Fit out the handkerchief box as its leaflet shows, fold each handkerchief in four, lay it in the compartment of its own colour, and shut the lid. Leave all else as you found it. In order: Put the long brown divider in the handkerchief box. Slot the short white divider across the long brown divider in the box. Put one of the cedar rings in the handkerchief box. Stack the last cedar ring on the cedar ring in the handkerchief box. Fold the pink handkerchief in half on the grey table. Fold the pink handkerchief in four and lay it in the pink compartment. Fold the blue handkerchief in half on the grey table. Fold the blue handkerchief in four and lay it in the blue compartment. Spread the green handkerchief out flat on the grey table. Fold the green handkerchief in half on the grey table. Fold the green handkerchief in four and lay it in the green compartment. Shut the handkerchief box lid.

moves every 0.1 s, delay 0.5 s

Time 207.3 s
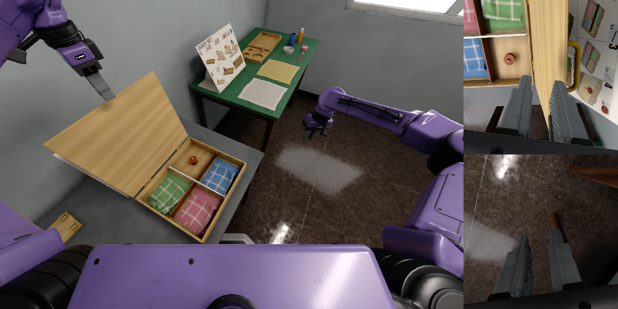C557 R594640366499600500400499496022e620560290 L416568350500600499424501564022e386546278 E500557

hold
hold
hold
L499511501
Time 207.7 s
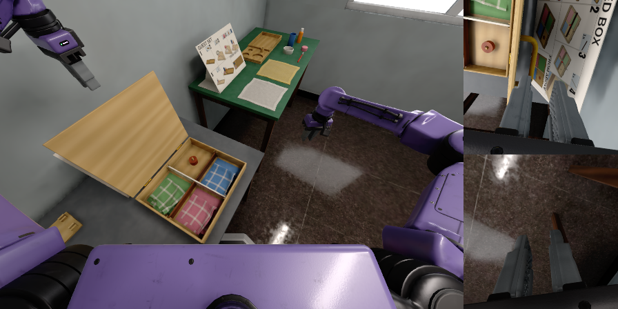C557 R594640366499600500400499496022e620560290 L405566357501600500413501549022e389543280 E500557

L499522502
L501532502499500498500
L503535500498500495500
L509528496496500491500
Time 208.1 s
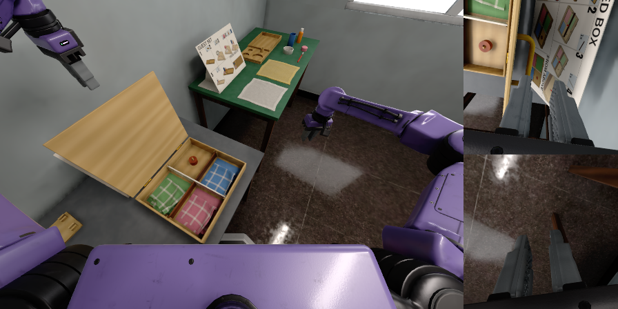C557 R594641366499600500400499496022e620560290 L404566357500600500412500548022e390543281 E500557

L515517492494499489500
L521506489494500488500
L523501488494500488500
L520503489495500490500
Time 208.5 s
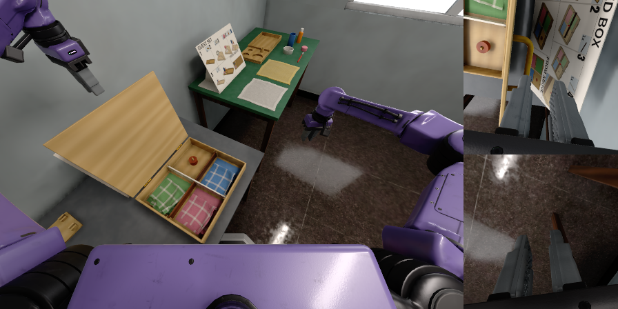C557 R594641366499600500400499496022e620560290 L404573358501600499412501548022e388545280 E500557

L515509492496500493503
L509515495497500496503e496510499
L505519497
L503515498
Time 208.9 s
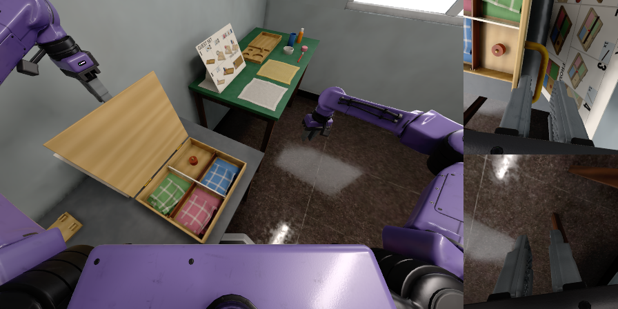C557 R594641366499600500400499496022e620560290 L409579355512599494413513547022e387548280 E500557

hold
hold
L500501500501500500475
hold
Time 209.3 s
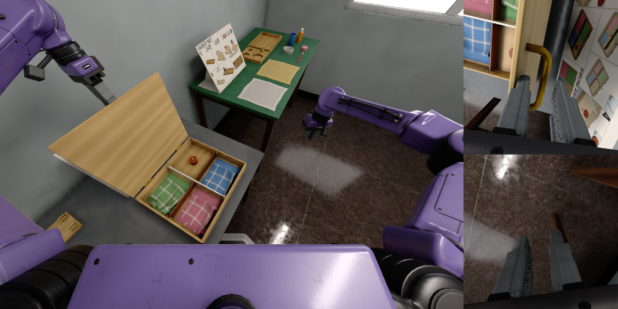C557 R594641366499600500400499496022e620560290 L413581353519598490414522547025e386549279 E500557

hold
L500500500500499500500
hold
hold
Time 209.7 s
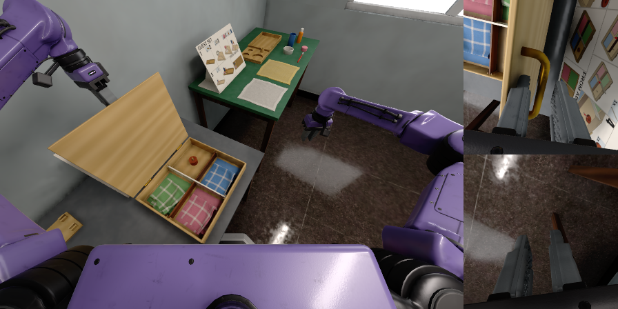C557 R594641366499600500400499496022e620560290 L414584353520597489414523547025e385551279 E500557

L509498495
L519497490
L533496482
L543496477
L553499472
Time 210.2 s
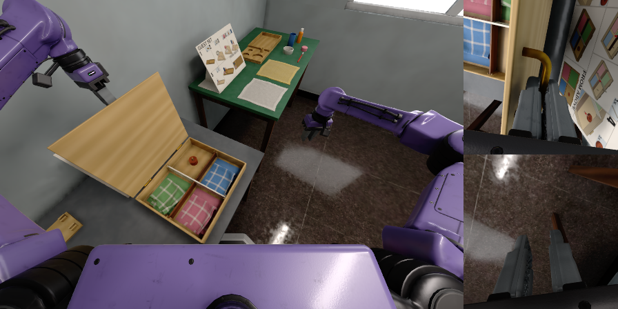C557 R594641366499600500400499496022e620560290 L414584353520598490415522548008e385552279 E500557

L559502469e497501495
L562507467
L563512466
L563518467
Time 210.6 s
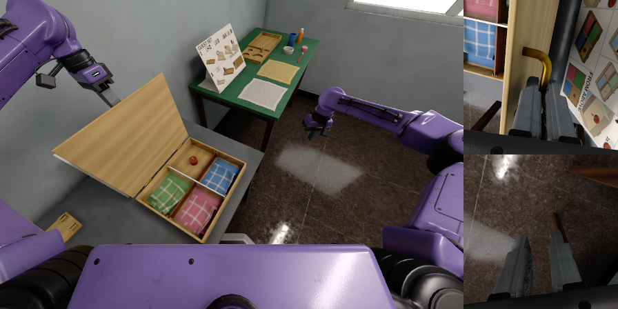C557 R594641366499600500400499496022e620560290 L419584349519598490415522548008e385551278 E500557

L562522467
L560528468
L558532469e508503514
L555537470e511505518
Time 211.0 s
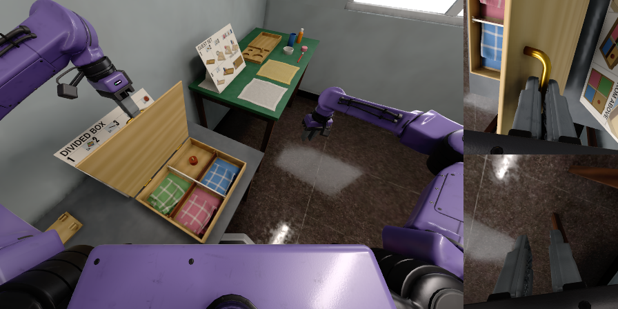C557 R594641366499600500400499496022e620560290 L437584340519598490415521548008e384550277 E500557

L553541472e512507521
L550545473e515507523
L547549475e517508525
L543553476e519511526
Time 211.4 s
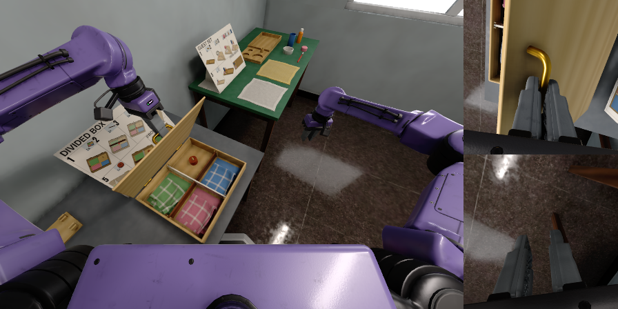C557 R594641366499600500400499496022e620560290 L456591329519598490415521548008e385550278 E500557

L540557478e522514528
L536560480e522519528
L532563482e524524528
L527564484e522526525
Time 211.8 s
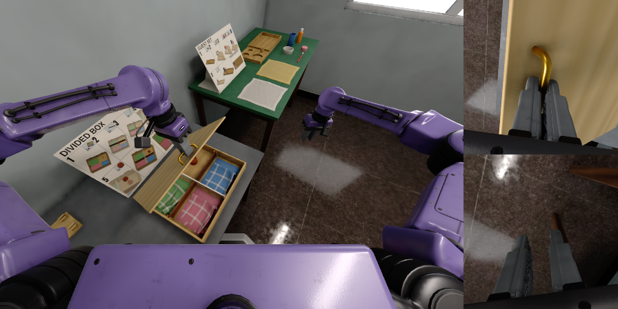C557 R594641366499600500400499496022e620560290 L473603320519598490415522547008e388551284 E500557

L523563486e523528523
L518559489e521526519
L513553492e518525515
L509544494e512525510
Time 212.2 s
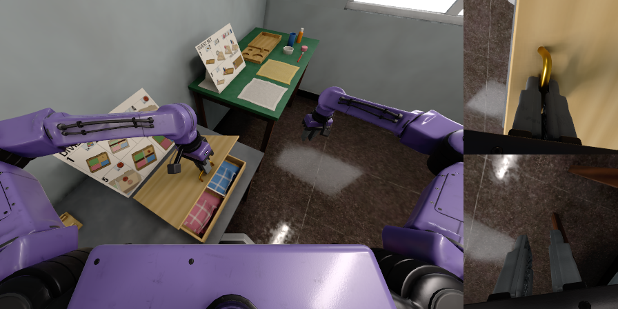C557 R594641366499600500400499496022e619560290 L486621313519598490414522547008e395555292 E500557

L505536496e510521508
L503527498
L501519499
L500513499
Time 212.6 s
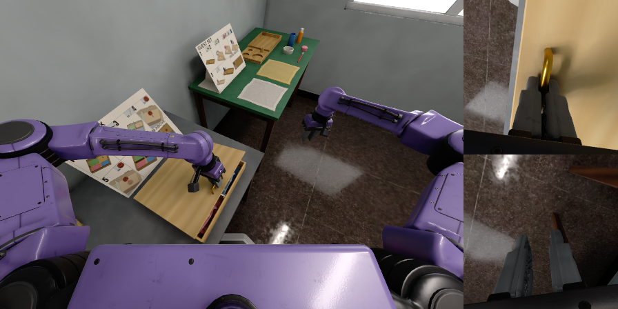C557 R594641366499600500400499496022e620560290 L494640309520598490414522547008e402563300 E500557

L500509500
L500507500
L500506500
L499504500
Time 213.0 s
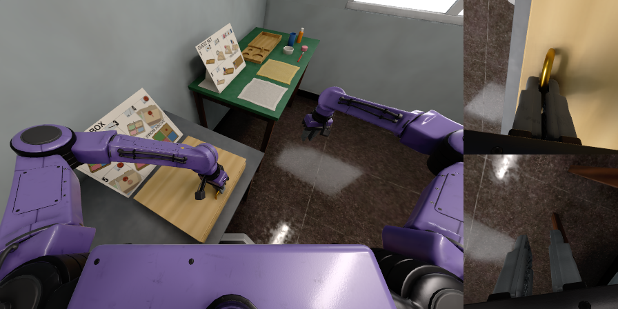C557 R594641366499600500400499496022e620560290 L496651307520597490414522546008e406569303 E500557

hold
L499501500
hold
hold
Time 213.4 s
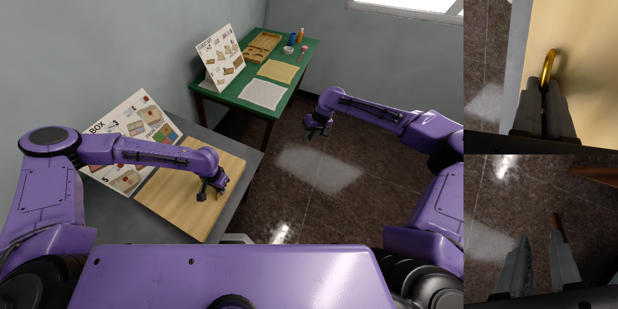C557 R594641366499600500400499496022e620560290 L496654307520597490414522546008e407571303 E500557

L499498500500500500514
L498496501
L497489501
L496482502
L495472503e493486495
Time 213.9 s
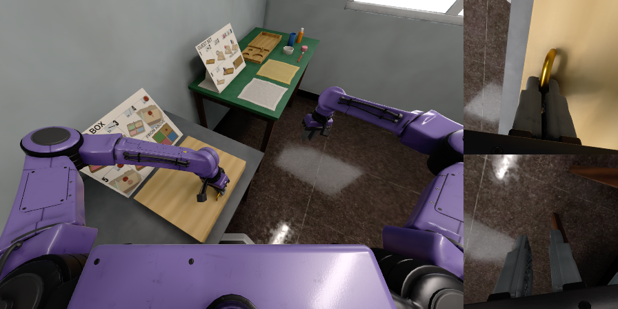C557 R594641366499600500400499496022e620560290 L496655307520597490414522546007e407572304 E500557

L495465503e490485493
L495456503
L496451502
L497447502
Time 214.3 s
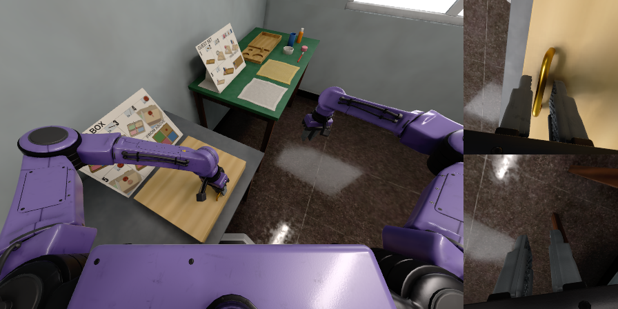C557 R594641366499600500400499496022e620560290 L496654308520597490414522546021e407571303 E500557

L497449501e495475492
L498456500
L498465500
L499478500
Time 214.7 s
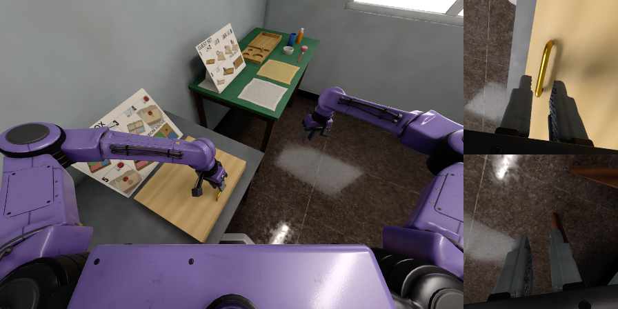C557 R594641366499600500400499496022e620560290 L494643309520597490414522546021e404566301 E500557

hold
hold
hold
L500499500
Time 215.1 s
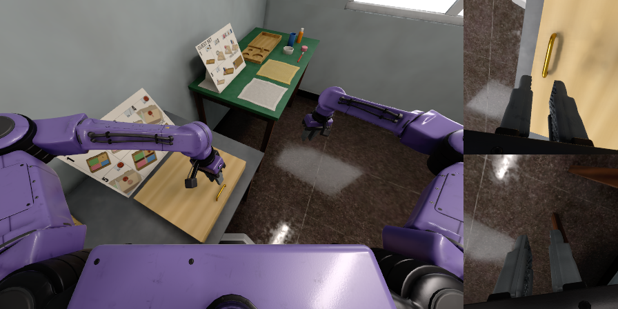C557 R594641366499600500400499496022e620560290 L493627309520597490414522546021e402558299 E500557

hold
hold
L500500500
hold
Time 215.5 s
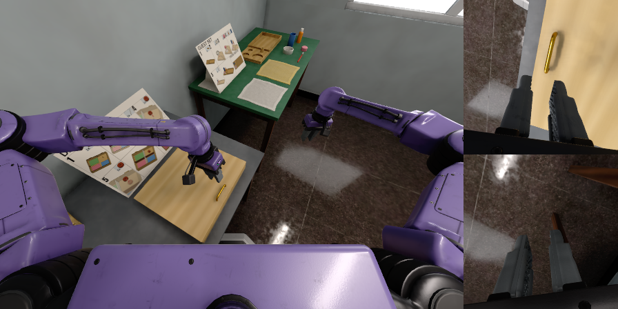C557 R594641366499600500400499496022e620560290 L493623309520597490414522546021e401555298 E500557

hold
hold
hold
hold
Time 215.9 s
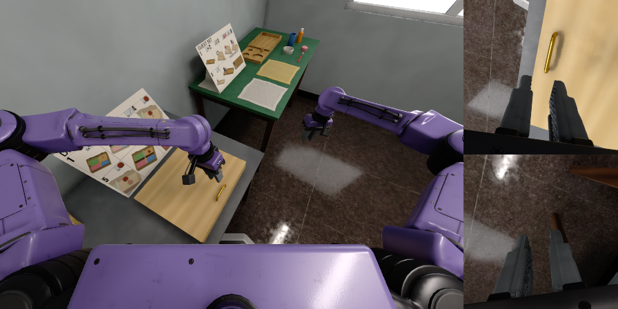C557 R594641366499600500400499496022e620560290 L493623309520597490414522546021e401555298 E500557

hold
hold
hold
hold
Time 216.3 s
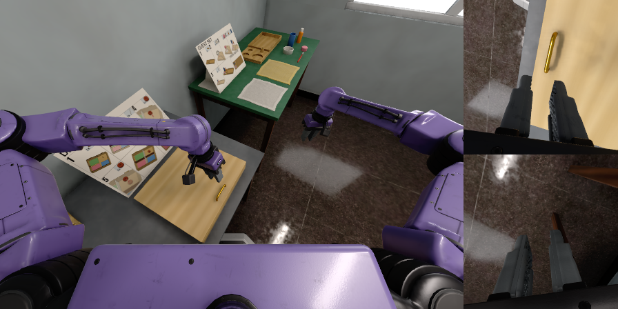C557 R594641366499600500400499496022e620560290 L493623309520597490414522546021e401555298 E500557

done
